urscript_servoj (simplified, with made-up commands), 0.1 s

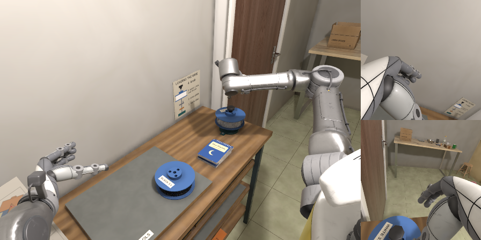R joints 144 110 -141 115 67 -116 156, 432 -700 1108, 25 -34 -91, -69 -72 8, 74, tips 11 6 134, 26 96 135, 7 96 135, -11 43 71. L joints 64 50 -25 92 -83 49 -115, 645 35 1234, -13 -96 -26, -99 13 0, 104, tips 9 10 133, 25 -112 135, 7 -113 135, -11 -113 131. Torso joints 623. Base. Camera 244 308 1599, 38 -75 -54, -90 -42 -4
right: servoj([2.5107, 1.9169, -2.4557, 2.0012, 1.1631, -2.0245, 2.7269])
right: rq_move(73)
right: set_thumb([0.011, 0.006, 0.134])
right: set_index([0.026, 0.096, 0.135])
right: set_middle([0.007, 0.096, 0.135])
right: set_ring([-0.011, 0.043, 0.071])
left: servoj([1.1242, 0.8713, -0.4446, 1.6073, -1.4534, 0.8576, -2.0017])
left: rq_move(0)
left: set_thumb([0.009, 0.010, 0.133])
left: set_index([0.025, -0.112, 0.135])
left: set_middle([0.007, -0.113, 0.135])
left: set_ring([-0.011, -0.113, 0.131])
set_torso([0.623])
set_base([0.000, 0.000, 0.0000])

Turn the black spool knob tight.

halt
